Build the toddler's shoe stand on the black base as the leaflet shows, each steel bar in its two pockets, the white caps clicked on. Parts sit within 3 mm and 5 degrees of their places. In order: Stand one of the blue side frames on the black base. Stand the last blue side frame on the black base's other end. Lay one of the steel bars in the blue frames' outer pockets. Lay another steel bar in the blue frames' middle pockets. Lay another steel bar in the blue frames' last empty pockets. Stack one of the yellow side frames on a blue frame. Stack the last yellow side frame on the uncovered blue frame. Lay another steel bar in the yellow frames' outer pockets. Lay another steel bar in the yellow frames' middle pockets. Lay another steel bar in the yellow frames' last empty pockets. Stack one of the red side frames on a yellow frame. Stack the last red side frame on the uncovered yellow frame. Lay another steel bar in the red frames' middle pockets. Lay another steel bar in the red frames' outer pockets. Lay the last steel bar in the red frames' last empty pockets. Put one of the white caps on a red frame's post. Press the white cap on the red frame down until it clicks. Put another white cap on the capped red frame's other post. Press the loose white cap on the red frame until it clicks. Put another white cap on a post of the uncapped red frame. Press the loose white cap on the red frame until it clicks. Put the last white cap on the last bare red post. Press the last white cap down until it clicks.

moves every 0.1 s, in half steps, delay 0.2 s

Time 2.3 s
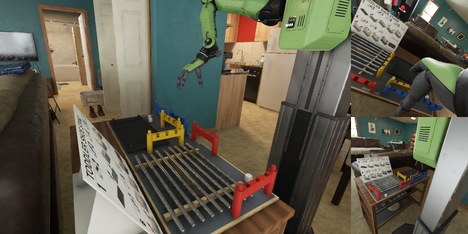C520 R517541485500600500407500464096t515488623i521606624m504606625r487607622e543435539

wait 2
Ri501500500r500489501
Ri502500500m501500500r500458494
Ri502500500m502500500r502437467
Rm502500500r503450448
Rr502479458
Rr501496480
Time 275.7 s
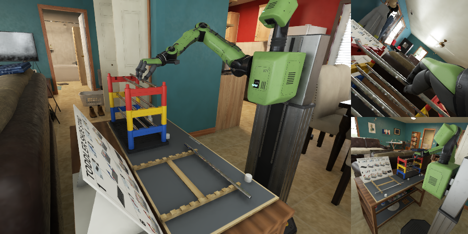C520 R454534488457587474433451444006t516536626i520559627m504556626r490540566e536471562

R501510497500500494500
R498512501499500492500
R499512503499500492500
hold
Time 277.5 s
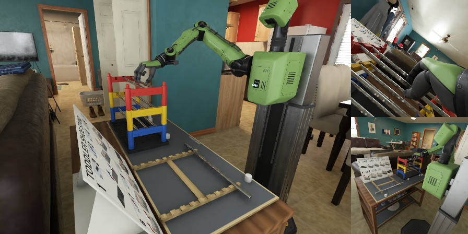C520 R455538487463589475430455444027t515525625i522568626m505568626r490540566e534470559

Ri501500500
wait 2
R500492500498500501500
R503476501496500506500
R503458501492500512500
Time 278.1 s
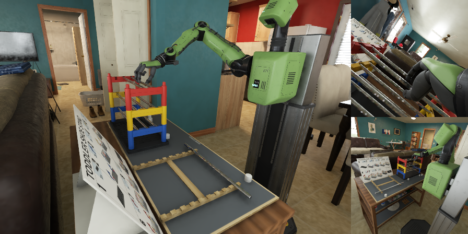C520 R455537487463589474430455445027t515526624i524567625m506567625r490540566e534470559

R503442503488500515500
R503440501488500513500
R503450501491500510500
R502468499494500507500
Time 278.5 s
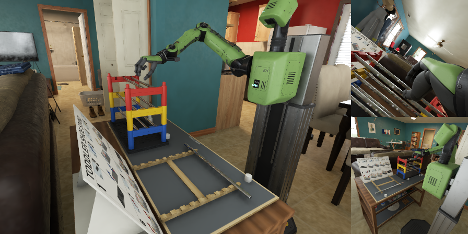C520 R455527487455584468434445448027t515526624i524567625m506567625r490540566e538471564

R500486500
hold
hold
hold
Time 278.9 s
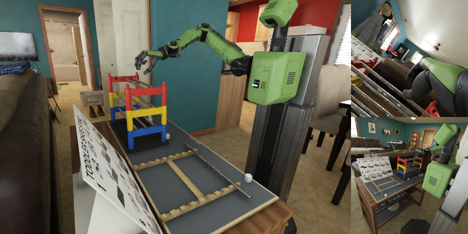C520 R455523487453582466436442450027t515526624i524567625m506567625r490540566e540471566

B500500503
B500500512
B500500526
R501500497 B500500540
R500500496 B500500552
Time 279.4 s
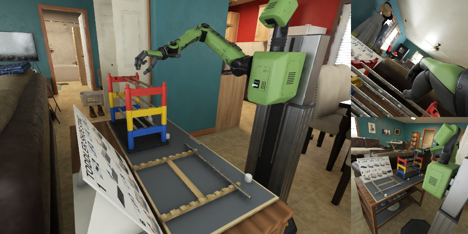C520 R455523484454582465437442448027t515526624i524567625m506567625r490540566e537472563

B500500562
R501500497 B500500571
B500500577
B499500580
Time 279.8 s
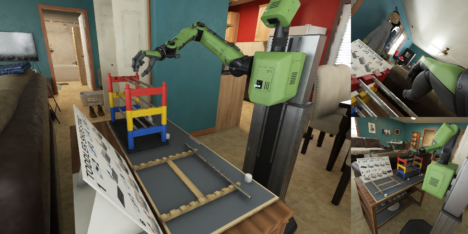C520 R456523462459582460444442441027t515526624i524567625m506567625r490540566e529471552

B499500581
R502498499 B500500580
R502498499501498502500 B500500576
B500500569
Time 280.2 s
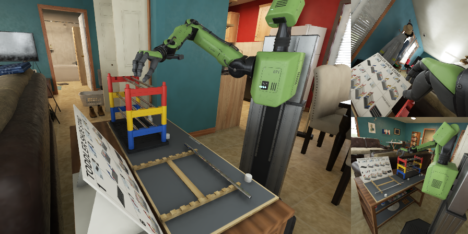C520 R466523425469582452458442430027t515526624i524567625m506567625r490540566e516471529

R500500500500500500500 B499500560
R501498502 B499500549
B499500537
R499498503 B500500524
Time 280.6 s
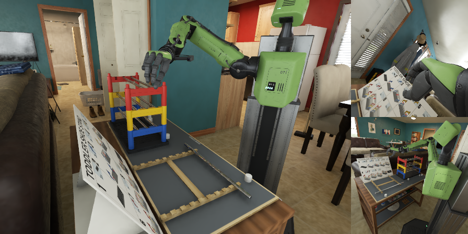C520 R483523392480582446475443422027t515526624i524567625m506567625r490540566e509471502

B500500512
R496500501 B496500509
R499500503 B488500518
B479500534
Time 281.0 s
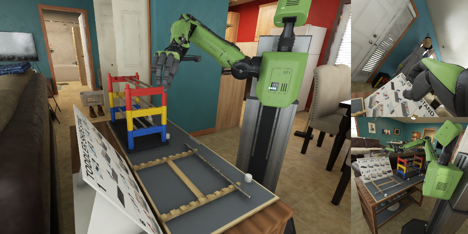C520 R489523383483582445480442421027t515526624i524567625m506567625r490540566e508471497

B471499551
R505496502 B464498564
R504498500 B458497573
B455497578
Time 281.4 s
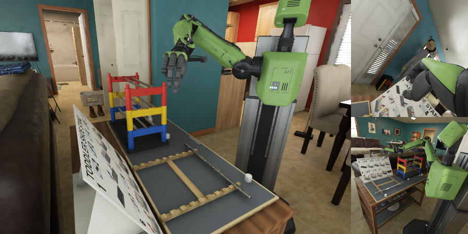C520 R502523379489582443488442419027t515526624i524567625m506567625r490540566e511471493

B453496582
R501500502 B453496582
B454496579
R500500500 B457497572
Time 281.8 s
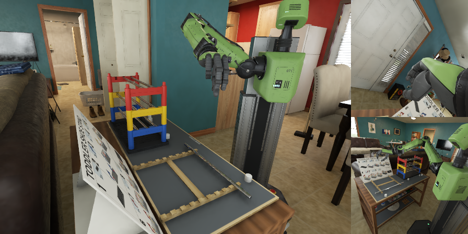C520 R534522372501582442506442419027t515526624i524567625m506567625r490540566e518471486

B461497564
B468498553
B476498540
R499502496 B485499525
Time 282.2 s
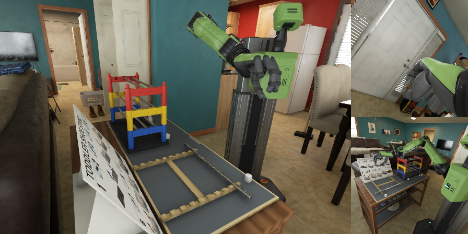C520 R561522373511582443520442421027t515526624i524567625m506567625r490540566e524471482

R497502497 B493499510
R497502497
hold
hold
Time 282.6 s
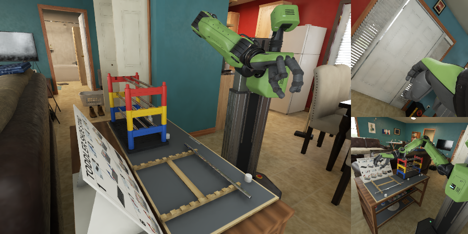C520 R573522374516582445527442423027t515526624i524567625m506567625r490540566e527471480

hold
hold
R494518502497506499500t500504500i500496500m500496500 B500500500
R485542506496512495500
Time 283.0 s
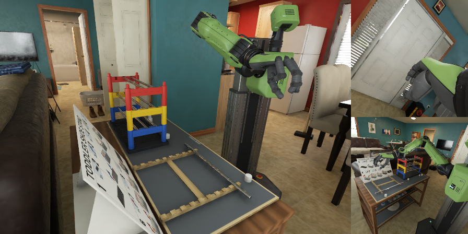C520 R572523374516582445526442423027t515526624i524567625m506567625r490540566e527471480

R475566513495520491500t500501500i500499500m500499500
R465580521495528491500t500506499i500497499m500497499r500500499
R460590530495534491500t499501500i500499500m500499500r500499500
R456592538497536492500t500503499i500498499m500498499r500500499
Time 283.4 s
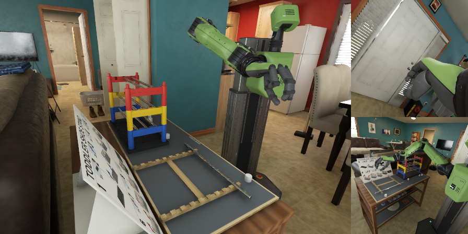C520 R569530375514580441518440422020t516529624i524564625m506564625r490540566e522479480

R454588543499538492500t500507498i499496499m500496498r500500497
R454584543501538491500t500499500i500500501m500501500r500501500
R455576540503538490500t500497501m500502501r500500501
R456570538505538492500r500500502
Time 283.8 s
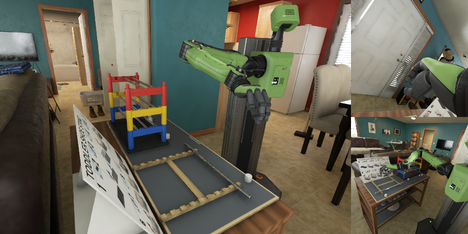C520 R559550383502578437492437423011t515535623i523561624m506561624r490540564e511512487

R459564534508538493500t500498501i500501500
R464560530511538494500
R469556526512538493500
R472552521514536493500
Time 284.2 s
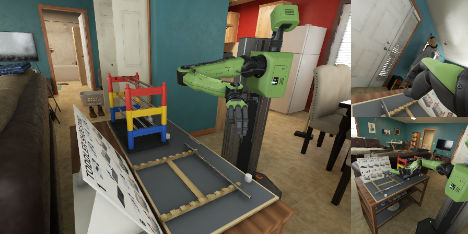C520 R550564391490580441468442425018t515530624i524563626m506563625r490540566e512540493

R474546516516536492500
R473542514518534491500
R474538512520534490500
R474534510521532492500
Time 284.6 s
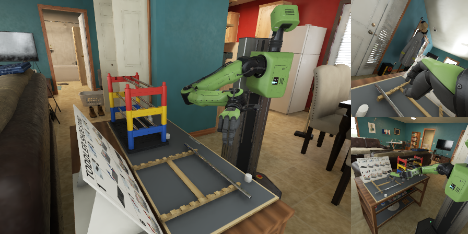C520 R544575395482587454446452431018t515530624i524563626m506563625r490540566e522561493

R474532510523532492500
R472530510523532492500
R472528510522532490500
R473530512520530490500
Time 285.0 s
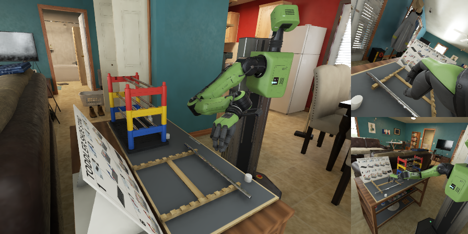C520 R538583398479594472428466439018t515530624i524563626m506563625r490540566e531571487

R479534512518524491500
R485538510514518493500
R491534505
R495526504503504497500
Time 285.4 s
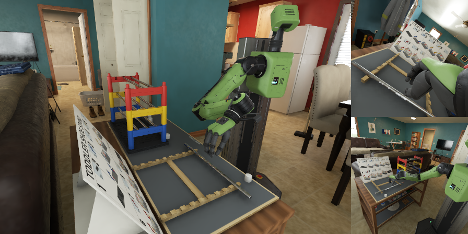C520 R534589401482598489416479450018t515530624i524563626m506563625r490540566e536574483

R499514503
hold
hold
hold
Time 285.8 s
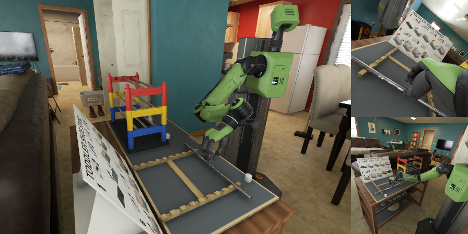C520 R533594402484598492414482453018t515530624i524563626m506563625r490540566e537575484

R499510498
R501522497501500497500
R502528499503500497500
R502524499
R500518500501500497500
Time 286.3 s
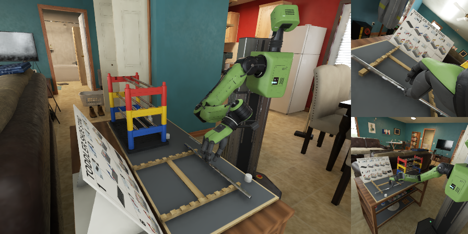C520 R533596402485598492414483452018t515530624i524563626m506564625r490540566e537576484

R500514500
R500510500
hold
hold
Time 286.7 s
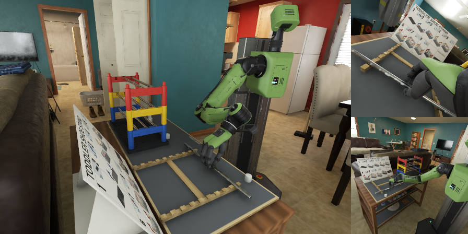C520 R533601402487599493414485452018t515530624i524563626m506563625r490540566e538577485

hold
Rt500509500i498494500m498493500
hold
Ri498494500m498495500
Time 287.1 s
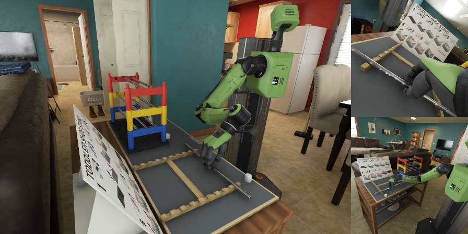C520 R533601402487599493414485452015t515532625i523562626m506562625r490540566e538577485

Rt501507499i499494499m499496499
Rt501510498i499494499m499494499
Rt501514496i499494499m500493498
Rt502518494i499493499m501492497
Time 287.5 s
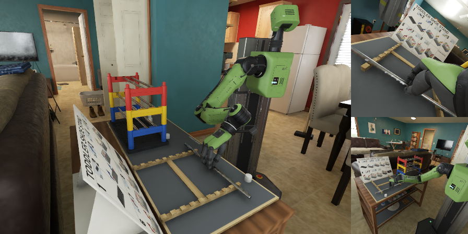C520 R533601402487599493414485452008t515535625i521558626m504559626r490540566e538577485

R500502500t502519494i499492498m501491496
Rt502520493m502491495
hold
hold
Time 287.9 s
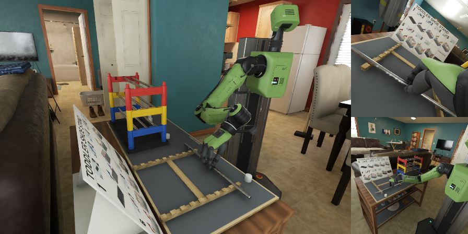C520 R533601402487599493414485452006t515537625i520558627m504558626r490540566e538577485

hold
R500480500499500503500
R499456498498500505500
R491428493496502508500
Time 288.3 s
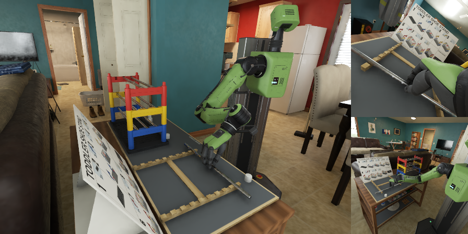C520 R533600402486599493414484452006t515537625i520558627m505559626r490540566e538577485

R481414488500502511500
R463406475504504511500
R444410465507506508500
R434412460508508505500
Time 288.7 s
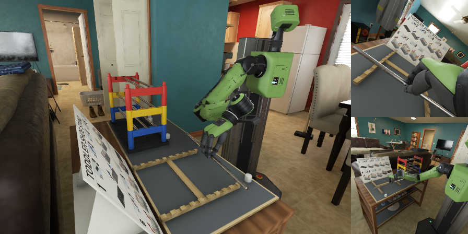C520 R529584399480598493414479453006t516537625i520559627m505558626r490540566e536571478

R429412464508508504500
R429408471507508502500
R430408477508506499500
R431406485508504497500
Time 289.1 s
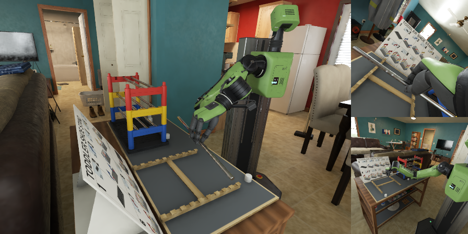C520 R515566392477597500412479457006t516537625i520559627m505558626r490540566e535561466

R431406492505504496500
R429406503505504496500
R426408514504502494500
R424414526504504492500
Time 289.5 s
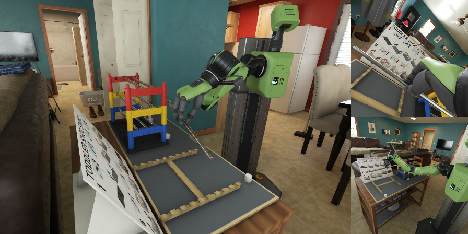C520 R501547390481598505410485459006t516537625i520559627m505558626r490540566e533547457

R421420536504504492500
R419430547505504490500
R421438557505504490500
R420446566504504488500
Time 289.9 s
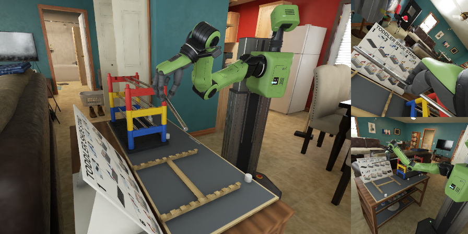C520 R485530397487599509408492461006t516537625i520559627m505558626r490540566e529533456

R421452574504504488500
R423460580503502486500
R425468585503500486500
R426476589502498489500
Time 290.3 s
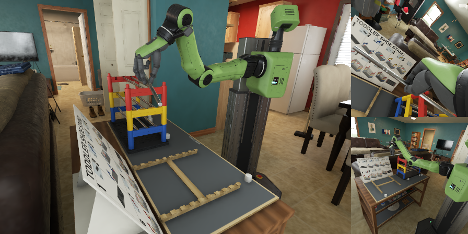C520 R471522410496599512407501463006t516537625i520559627m505558626r490540566e525524459

R430480592500496489500
R435482595498494490500
R436484598497492491500
R441488601493492494500
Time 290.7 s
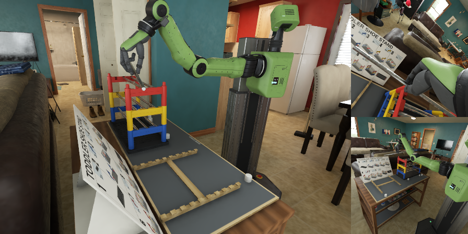C520 R455516431506599513409511461006t516537625i520559627m505558626r490540566e518513469

R445490604492492496500
R447494605490490497500
R452500607489490500500
R455508608489490500500
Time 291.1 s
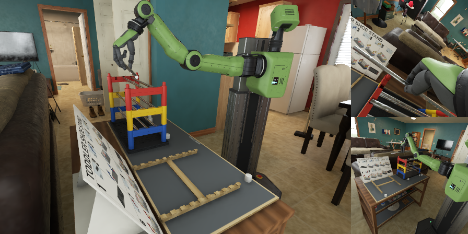C520 R444515452510599508412512454006t516537625i520559627m505558626r490540566e513508480

R460518604491492499500
R469528582495494498500
R478536557498496494500
R491534527502498495500
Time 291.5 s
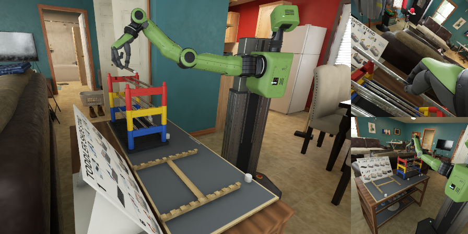C520 R436518472511599501415510448006t516537625i520559627m505558626r490540566e510508492

R497526510502498495500
R501514497503500497500
R502504499
hold
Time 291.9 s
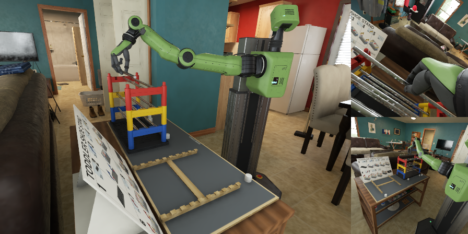C520 R435524476514599502416513447006t516537625i520559627m505558626r490540566e509508495

hold
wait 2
R502498499
hold
hold
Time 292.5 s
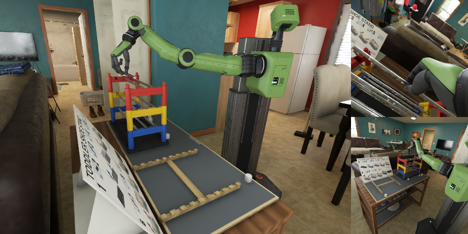C520 R435524476514599503416514448006t516537625i520559627m505558626r490540566e509509495

hold
R498508501500496500500
R497520503501494497500
R496532501505496496500
R498536501511498494500
R499532498509500495500
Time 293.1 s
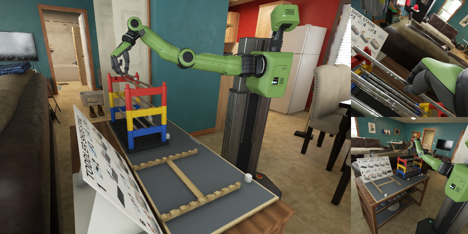C520 R434527476515599504417515446006t516537625i520559627m505558626r490540566e509509495

R500524500507500495500
R500516500
R500512500504500499500
R503508497
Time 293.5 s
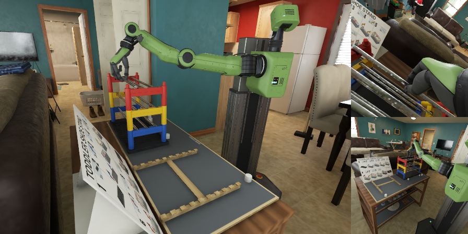C520 R434533476519598510418521446006t516537625i520559627m505558626r490540566e509509495

R504506494501500497500
R504506494499500496500
R501508497497500497500
R501512502495500498500
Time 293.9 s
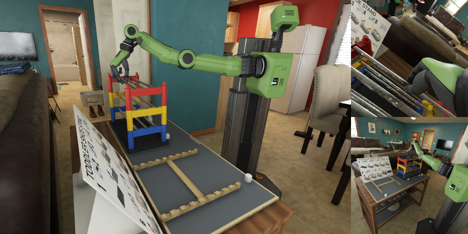C520 R435535475521597511419523447006t516537625i520559627m505558626r490540566e509509495

R499512503495500498500
R501508502
hold
R500500500500500500500
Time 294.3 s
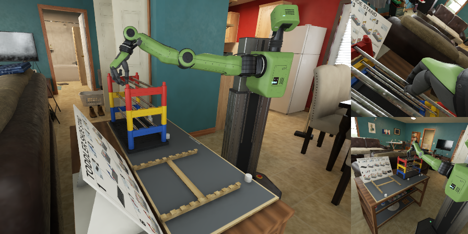C520 R434537475523597508419523446006t516537625i520559627m505558626r490540566e509509496

hold
Rt498502499i500493498m499499500
Rt499501500i500498500
Rt500499500i500501500m500501500
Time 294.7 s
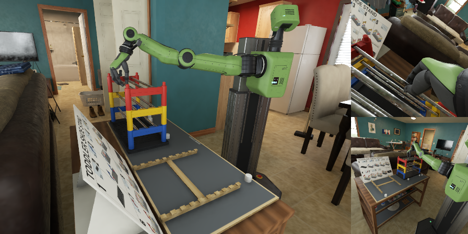C520 R434537475523597508419523446007t516537625i520559627m505558626r490540566e509509496

R503500501t500499500i499503500m501502500
Rt500498500i499505500m501504500
Rt500497500i499504500m500504500
Rt500491499i501510499m500510499
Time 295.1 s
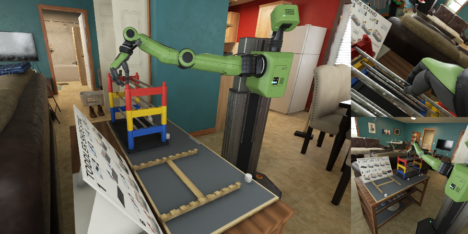C520 R435537476523597508419523446012t515534626i520562627m505561626r490540566e509509496

Ri503507499m501506499
Rt500495499i503503498m501503499
Ri502499499m501499500
Ri501498499
